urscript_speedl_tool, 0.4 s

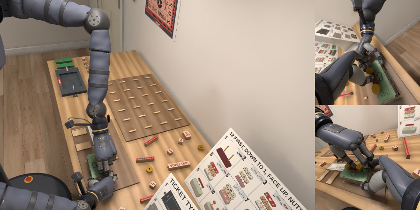R -143 844 563, -35 57 74, 91 0 42, 45, tips 15 15 124, 23 76 125, 6 76 125, -10 43 56, -22 42 51. L -139 808 586, -1 100 -1, -39 0 92, 31, tips 15 -24 124, 24 -70 126, 6 -70 125, -10 -40 64, -22 -39 59. Base. Camera 882, 6 64 77, 100 -10 0

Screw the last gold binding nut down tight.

speedl(in_tool([0.000, 0.000, 0.000, 0.00, 0.00, 0.00]), a=5) # right
rq_move(174) # right
set_thumb([0.000, 0.000, 0.000]) # right
set_index([0.000, 0.000, 0.000]) # right
set_middle([0.000, 0.000, 0.000]) # right
set_ring([0.000, 0.000, 0.000]) # right
set_little([0.000, 0.000, 0.000]) # right
speedl(in_tool([-0.001, 0.003, 0.002, -0.01, -0.01, -0.15]), a=5) # left
rq_move(172) # left
set_thumb([0.000, 0.000, 0.000]) # left
set_index([0.000, 0.000, 0.000]) # left
set_middle([0.000, 0.000, 0.000]) # left
set_ring([0.000, 0.000, 0.003]) # left
set_little([0.000, 0.000, 0.000]) # left
set_base([0.000, 0.000, 0.000])
